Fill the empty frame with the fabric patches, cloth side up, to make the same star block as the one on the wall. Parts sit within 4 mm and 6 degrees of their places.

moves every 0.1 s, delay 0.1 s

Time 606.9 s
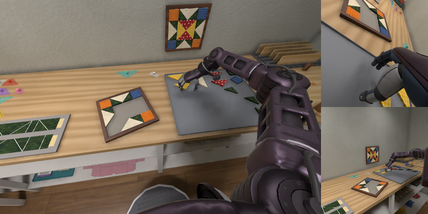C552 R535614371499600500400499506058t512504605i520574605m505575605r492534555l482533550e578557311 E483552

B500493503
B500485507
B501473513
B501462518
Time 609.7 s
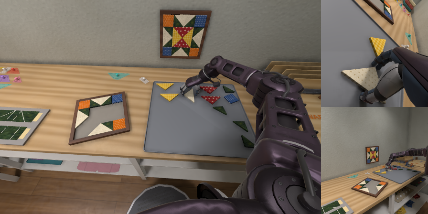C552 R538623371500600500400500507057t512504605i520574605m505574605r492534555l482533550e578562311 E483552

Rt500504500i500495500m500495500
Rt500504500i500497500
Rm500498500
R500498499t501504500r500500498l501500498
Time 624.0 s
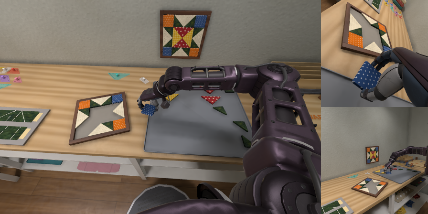C552 R483608334500600500404500528051t513508605i520573606m505572605r491535551l482534547e571555316 E483552

R444500484500487500500
R444500484500487501500
R444500483500488501500
R444499483501488501500
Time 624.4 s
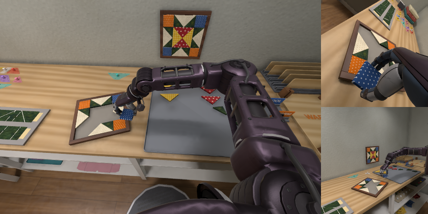C552 R461608327500600500401500510051t513508605i520573606m505572605r491535551l482534547e550557323 E483552

R445499483501488500500e441469503
R445500483500487500500e440470498
R444502485501488500500
R445506484500488501500
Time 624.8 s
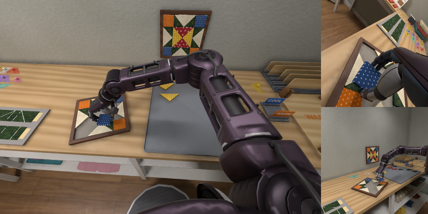C552 R438607321501600500400501492051t513508605i520573606m505572605r491535551l482534547e526550324 E483552

R450510486500489501500
R456514487501490501500
R468517490501492500500e466526481
R479518493501495500500e477522485
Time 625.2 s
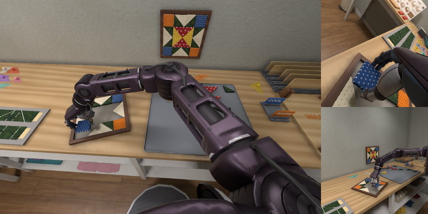C552 R418611315500600500403500477051t513508605i520573606m505572605r491535551l482534547e505557318 E483552

R491513497
R497505498
R500500499500500501500
hold
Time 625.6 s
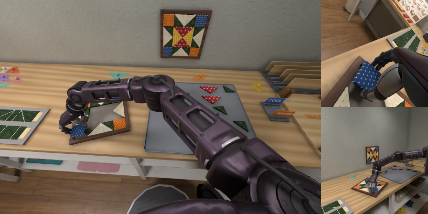C552 R412616313500600500404500472051t513508605i520573606m505572605r491535551l482534547e499563313 E483552

hold
R501504500
R501509500
R500511500
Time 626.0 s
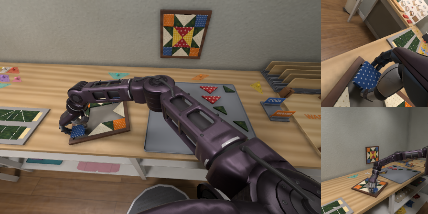C552 R412617313500600500404500472051t513508605i520573606m505572605r491535551l482534547e499564314 E483552

R500509499
hold
R499501498t500503500
Rt500501500i500499500m500499500
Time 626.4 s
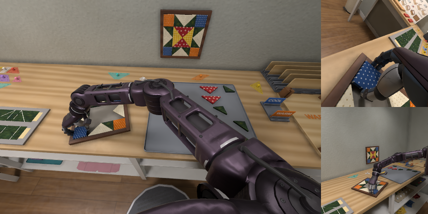C552 R412620314499600500404499472051t513508605i520573606m505572605r491535551l482534547e499566313 E483552

Rt500499500i500501500m500501500
Rt500498500i500503500m500504500
R500499499t500498500
Ri500501500
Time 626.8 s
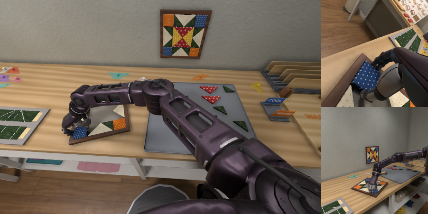C552 R412620313499600500404499472053t513507605i520573606m505572605r491535551l482534547e498566313 E483552

hold
Rt500498500r500500502l500500501
Rm500499500r500499502l500499502
Rr500499503
Rr500500502l500499502
R500500498r500500502
R501500498
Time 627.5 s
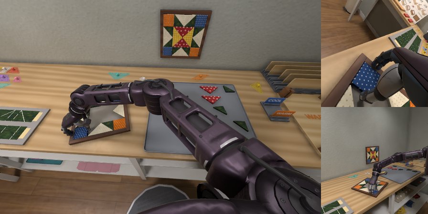C552 R412620313500600500404500472058t512504605i520575606m505574605r491534554l482533549e498566313 E483552

Rl501500501
hold
hold
R500493499t500504500i500496500m500495500
R501486499500501500500
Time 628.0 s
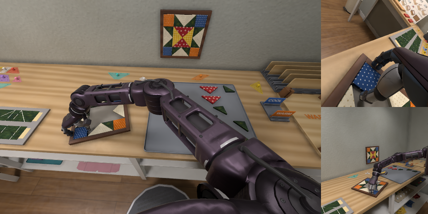C552 R412620313500600500404500472058t512504605i520575606m505574605r491534555l482533550e499566313 E483552

R507479501500503500500t500504500i500496500m500495500
R515476502500506500500t500504500i500496500m500496500e520488512
R527477505500512500500t500504500i500496500e533487517
R538482507500517500500t500501500i500499500m500499500
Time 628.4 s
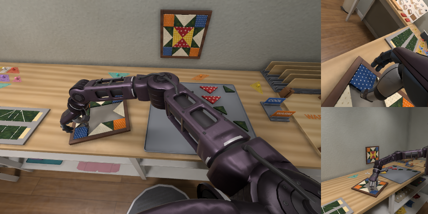C552 R415613314499600500403499476049t513508605i520570606m505569605r491534556l482533550e503562316 E483552

R548488509500521500500t500504500i500498500m500497500r500500499l500500499
R554492510499523499500t500499500i500500499m500499500r501500500l500501500
R556496510499525499500t500504500i500497500m500498500r500500499l500500499
R556499510500525500500t500501500i500499500m500501500r500500501l500500501
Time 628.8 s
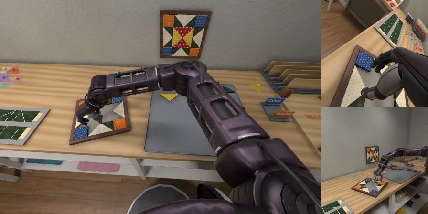C552 R433608318499600500400499504043t513511605i520567605m505566605r492534555l482533550e523556323 E483552

R557500510500526500500t500501500
R557500510499526499500
R556500511499525499500e550499494
R556500511500525499500
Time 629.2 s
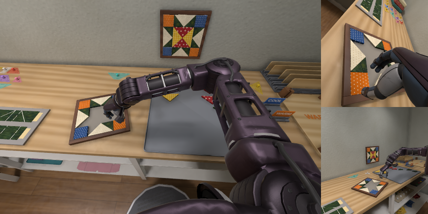C552 R456607322499600500408499539041t513512605i520566605m505567605r492534556l482533551e545556324 E483552

R557500511500526499500l500500499e547497488
R556500510500526499500e544495486
R556501511500525499500
R556501511499525499500
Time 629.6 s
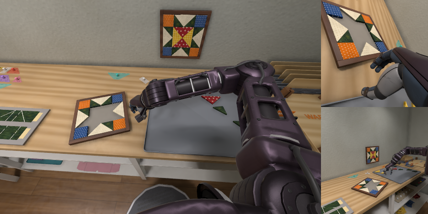C552 R479607327499600501427499569042t513512605i520566605m505567605r492534556l482533550e564555319 E483552

R556500511499525499500
R556500511500525499500
R557500511500526499500e537496473
R556500511500526499500e535495472
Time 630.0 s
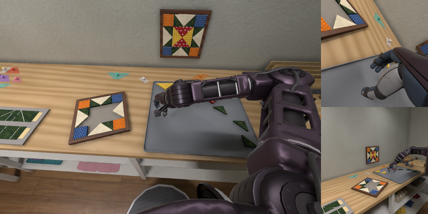C552 R502607332499600500456500590042t513512605i520566605m505567605r492534556l482533550e581555310 E483552

R556500511500525499500e531495471
R556500511500525499500
R557500512500525499500
R556500512500526500500
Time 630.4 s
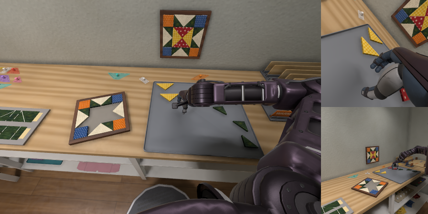C552 R526607337500600500490500600042t513512605i520566605m505567605r492534556l482533550e594554298 E483552

R556500511500526500500
R555500511500525499500
R556503511500525499500
R555507511500525499500
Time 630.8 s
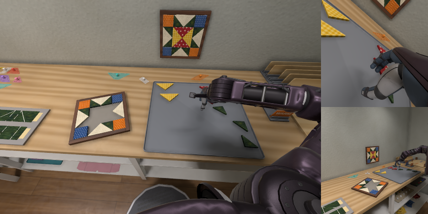C552 R549608342500600500526500597042t513512605i520566605m505567605r492534556l482533550e602553287 E483552

R550512510500522499500
R543515509500519499500
R532519506501515499500
R520520504501510500500
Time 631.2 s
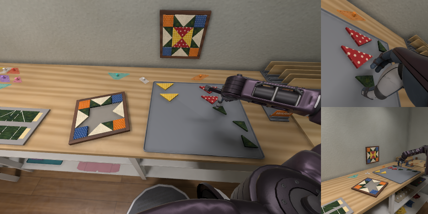C552 R570612346500600500555500583042t513512605i520566605m505567605r492534556l482533550e605552281 E483552

R509513502
hold
R499500499500500499500
hold
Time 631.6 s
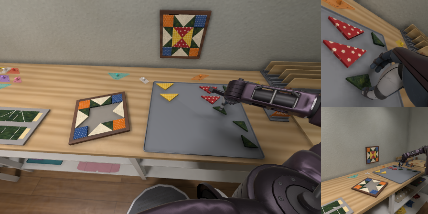C552 R576618348500600500562500578042t513512605i520566605m505567605r492534556l482533550e605553281 E483552

hold
R497505500
R496510499
R497512499
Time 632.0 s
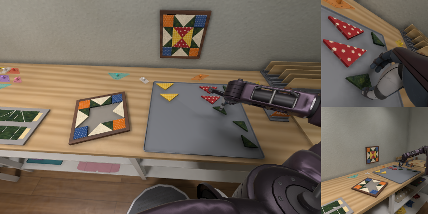C552 R575618348500600500562500578042t513512605i520566605m505567605r492534556l482533550e605553281 E483552

R499509500
R500506500
R499503500t500505500i500495500m500495500
hold
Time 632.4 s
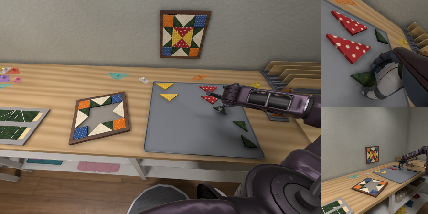C552 R575623348500600500562500578042t513512605i520566605m505567605r492534556l482533550e604554283 E483552

R499501500i500495500m500495500
Rt500505500i500496500m500495500
R499500499i500498500m500498500r500500499
Rt500505499m500498499r500500498l501500498
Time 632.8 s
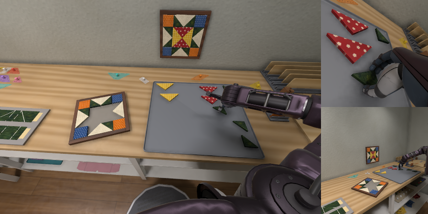C552 R575623348500600500562500578031t513517605i520560605m505561605r492534556l482533550e604555283 E483552

R499498499t500506499i500497499m500497499r500500497
R499489500
R499480500i500496499r500500498l500501498
R499483499r500500498
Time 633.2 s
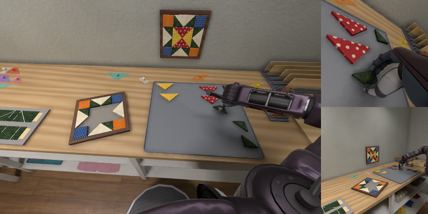C552 R575621348500600500562500578029t513518605i520560605m505561605r492534553l482533548e604554282 E483552

R500492499r500501498
hold
hold
hold
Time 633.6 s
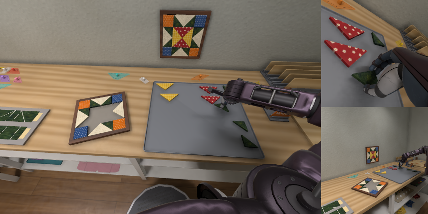C552 R575617348500600500562500578029t513518605i520559605m505561605r492534551l482534546e605553281 E483552

hold
hold
R498500500
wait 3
R493489500500498500500
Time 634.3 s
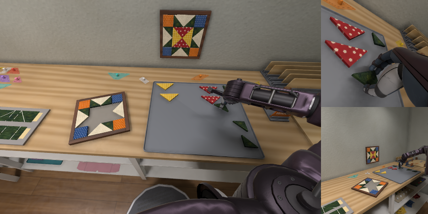C552 R575618348500600500562500578029t513518605i520559605m505561605r492535551l482534546e605553282 E483552

R484479500500495500500
R473476500500491500500
R463481501500487500500
R453488502499483500500e490498520
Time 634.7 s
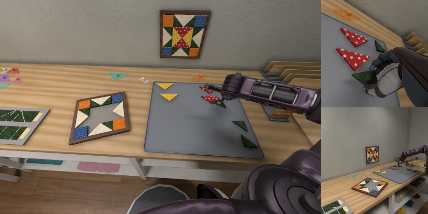C552 R567610348500600500555499583029t513518605i520559605m505561605r492535551l482534546e605553283 E483552

R447492502499481500500e485498525
R444496502500480500500t501505499i499498500e482500527
R444499502500480500500e481502527
R444500502500480501500e477502528
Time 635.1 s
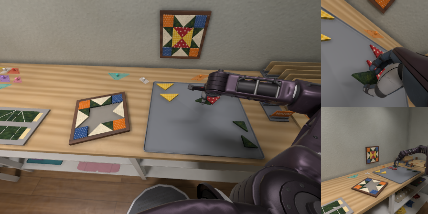C552 R546608349501600500531500595029t513518605i520559605m505561605r492535551l482534546e599553292 E483552

R444499502500480501500e476496528
R444499501500480500500e472491529
R444499501500480500500e470491528
R445500501500481500500e469494526
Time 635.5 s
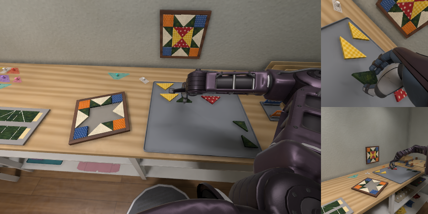C552 R524608349501600500503500600029t513518605i520560605m505561605r492535551l482534546e588551304 E483552

R445500501500481501500e468497523
R445499502500480501500
R445499502500480500500
R444500501500480500500
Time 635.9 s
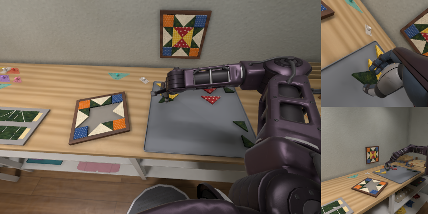C552 R502608350501600500476501597029t513518605i520560605m505561605r492535551l482534546e575549314 E483552

R444499501501480501500
R445499501501480501500
R445499501500480501500
R445500501500481500500
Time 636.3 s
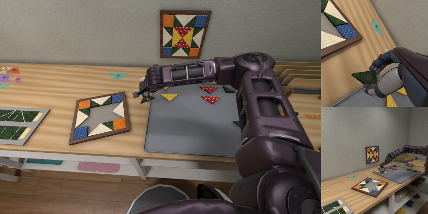C552 R479608351500600500449500586029t513518605i520560605m505561605r492535551l482534546e559550321 E483552

R444500501500480500500
R445503501500480500500
R446505501500481501500e454504503
R451510501501483501500e456506500
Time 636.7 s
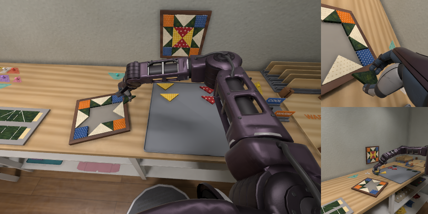C552 R457609352501600499428501569029t513518605i520560605m505561605r492535551l482534546e541552324 E483552

R457513501501485501500
R468517500501488501500
R479520499500492500500
R490513500
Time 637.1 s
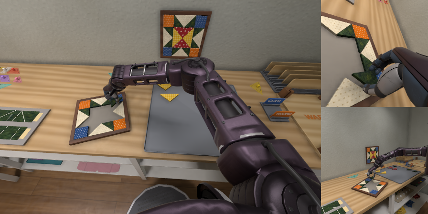C552 R441615352500600500415500553029t513518605i520560605m505561605r492535551l482534546e526556324 E483552

hold
R500500499501500501500
hold
hold
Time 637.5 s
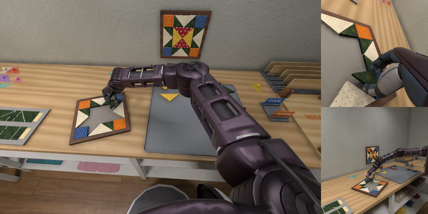C552 R439617352500600500414500552029t513518605i520560605m505561605r492535551l482534546e523558323 E483552

hold
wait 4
R502505499500498499500
R503509499500497499500
R502510499
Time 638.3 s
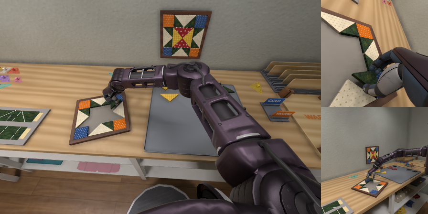C552 R440619352500600500414500550029t513518605i520560605m505561605r492535551l482534546e523559323 E483552

R500507499
R500503500
R502501500t499503500
R502499500t500501500i500499500m500499500
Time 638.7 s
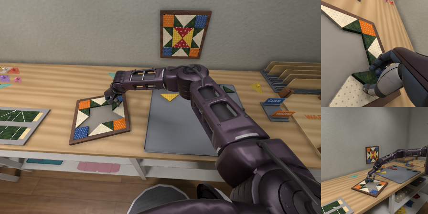C552 R441621353501600500413500550029t513518605i520560605m505561605r492535551l482534546e523561323 E483552

Rt500499500i500501500m500501500
Rt500497500i500504500m500503500
Rt500497500m500504500
R499499499m500503500
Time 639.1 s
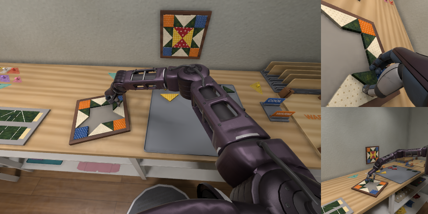C552 R441621353500600500413500550033t513516605i520562605m505562605r492535551l482534546e524561323 E483552

Rm500501500r500500501l500500501
Rr500500502l500499502
hold
Rr500500502l500499502
R500496499t500489500i500512500m500511500r500500502
R500490499l500500502
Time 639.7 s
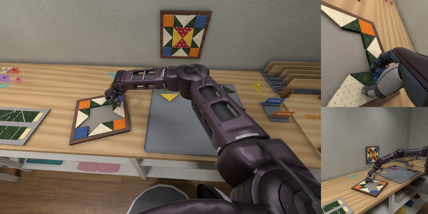C552 R441621353500600500413500550036t513515605i520564605m505564605r492534553l482533548e523560323 E483552

R503483500500501500500t500490500
R510477501500503500500r500499501
R521476503500506500500
R532479505500509500500e530484504
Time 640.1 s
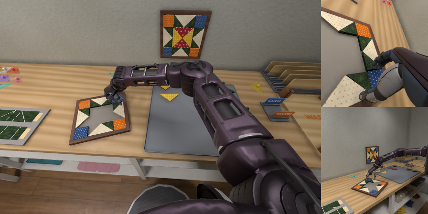C552 R443615353500600500414500551058t513504605i520575605m505575605r492534555l482533550e526557324 E483552

R543484507500512500500e540485502
R552490508500514500500e544489500
R557494509500515500500e547492497
R558498510499516500500
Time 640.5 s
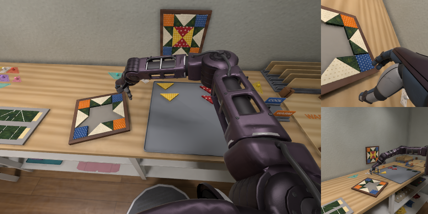C552 R459607356500600500423500564059t513503605i520575605m505575605r492533556l482533550e541550324 E483552

R557499510500516500500
R557500509500516499500
R557499510500516499500
R557499510500516499500e539498484
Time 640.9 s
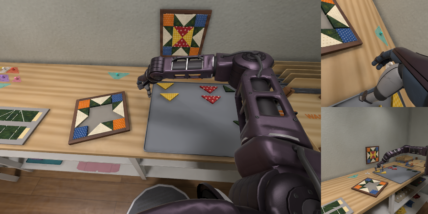C552 R483607361500600500440500580059t513503605i520575605m505575605r492533556l482533550e560550321 E483552

R558500510500516499500e536498483
R558500510500516500500e535496482
R557500509500516500500
R557499510500516500500
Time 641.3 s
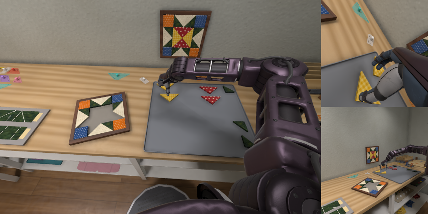C552 R507608365500600500459500591059t513503605i520575605m505575605r492533556l482533550e576550314 E483552

R557499510500516499500
R556500510500516499500
R557500510500517499500
R557499509500516500500
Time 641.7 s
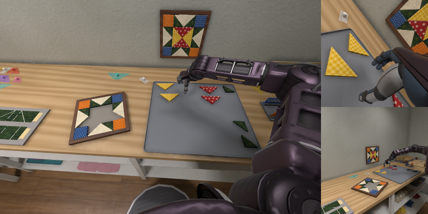C552 R530608370500600500481500598059t513503605i520575605m505575605r492533556l482533550e587550305 E483552

R558499510500516500500
R557499510500516500500e514498485
R556500510500516499500e512497487
R557499510500516499500e509498489
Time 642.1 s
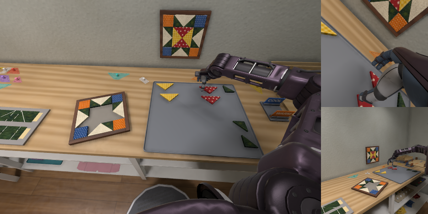C552 R554608374500600500504500600059t513503605i520575605m505575605r492533556l482533550e594551298 E483552

R557501510500516499500
R557504510500516500500
R554510509500516500500
R548513508501514499500
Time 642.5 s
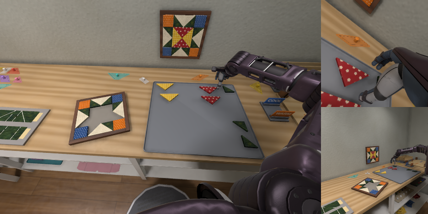C552 R577609379500600499526501596059t513503605i520575605m505575605r492533556l482533550e597551295 E483552

R538517507501511499500
R527520505500508499500
R515517502
R506508500501502499500
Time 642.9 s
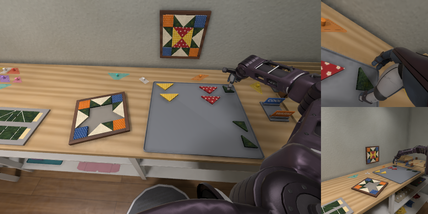C552 R594616382500600499542501591059t513503605i520575605m505575605r492533556l482533550e596553296 E483552

hold
hold
hold
hold
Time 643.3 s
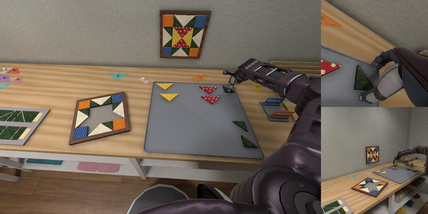C552 R596618382500600500543500590059t513503605i520575605m505575605r492533556l482533550e595554296 E483552

hold
R498499500
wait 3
R502500504502500499500
R506500510504500499500
